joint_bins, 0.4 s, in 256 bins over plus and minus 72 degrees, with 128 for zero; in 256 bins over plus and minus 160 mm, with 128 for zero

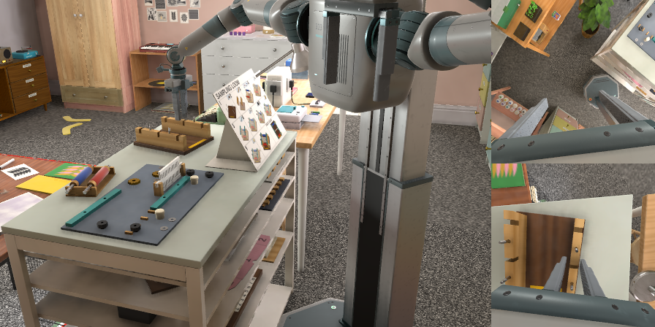R joints 68 98 -103 73 -75 58 28, 275 -843 93, 0 0 -100, -85 -52 0, 34. L joints 123 76 -85 123 -61 115 -125, 384 418 496, 0 0 -100, 0 -100 0, 128. Torso joints 856. Base. Camera 923 1087 698, -41 -83 -38, -89 45 -2

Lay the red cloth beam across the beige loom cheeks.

132 121 136 140 116 137 168 68 128 128 128 128 128 128 128 255 128 128 128 128
